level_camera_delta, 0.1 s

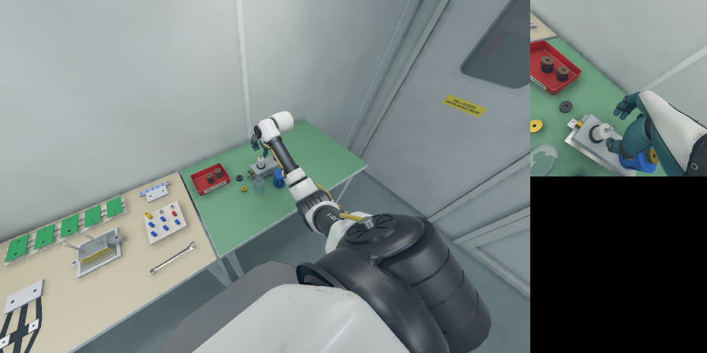R -22 549 608, 0 100 0, -61 0 79, 42, tips 15 18 124, 24 75 125, 6 76 125, -10 40 66, -22 39 59. Base. Head -34 50. Camera 701, 0 77 64, 100 0 0

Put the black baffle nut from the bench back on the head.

R482497493500500500501t500499500i500500500m500500500r500500499l500500500 B500500500
